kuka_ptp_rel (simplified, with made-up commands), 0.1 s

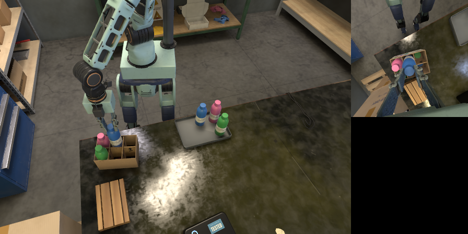R joints -28 28 -55 122 34 46 -49, 407 -121 1024, 0 2 -100, -2 100 2, 29. Torso joints 443. Base. Camera 909 104 1747, -60 5 -80, 6 100 2

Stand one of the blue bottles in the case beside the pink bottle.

PTP_REL {A1 2.16, A2 2.03, A3 2.51, A4 0.45, A5 2.76, A6 -2.06, A7 -2.27}
GRIP(0.0)
